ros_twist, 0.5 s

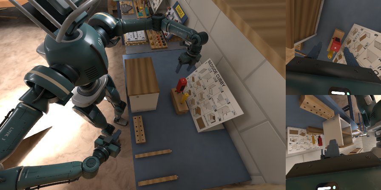R 323 -230 1037, 5 86 -51, -100 2 -6, 0. L 533 243 1111, -10 -9 -99, 76 64 -14, 70. Base. Camera 505 -369 1712, -19 50 -85, 93 37 1

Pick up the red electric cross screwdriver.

right_twist: {linear: {x: 0.000, y: 0.000, z: 0.000}, angular: {x: 0.00, y: 0.00, z: 0.00}}
right_gripper: {position: 0.000}
left_twist: {linear: {x: 0.047, y: -0.025, z: -0.030}, angular: {x: 0.12, y: -0.18, z: -0.22}}
left_gripper: {position: 0.070}
cmd_vel: {linear: {x: 0.000, y: 0.000}, angular: {z: 0.000}}
